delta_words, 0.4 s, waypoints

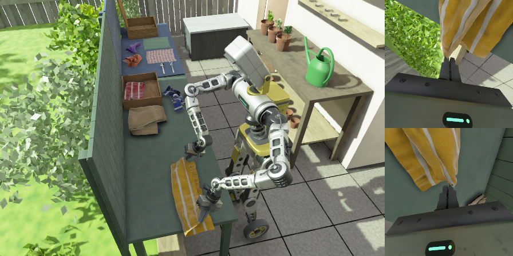R -70 1213 1103, -54 82 18, -84 -51 -19, 2. L 9 1211 698, -41 82 -39, 84 51 18, 2. Base. Camera 2112, -2 66 75, 100 3 0

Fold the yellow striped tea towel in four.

R right 19 down 24 away 5 tipnear 1 tipleft 3 close 2 L right 20 down 24 away 4 tipnear 1 tipleft 4 close 2 B500500500
